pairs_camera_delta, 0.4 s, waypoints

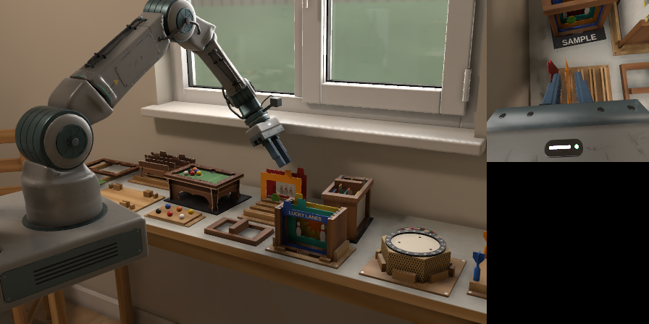R 111 -3 1470, 53 85 -8, -54 26 -80, 22. Base. Camera 578, -3 -96 -29

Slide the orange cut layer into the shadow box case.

position x=+10 y=+25 z=+3 rotation rx=+0.0 ry=+0.4 rz=+0.1 | base forward=+0 left=+0 turn_left=+0.0
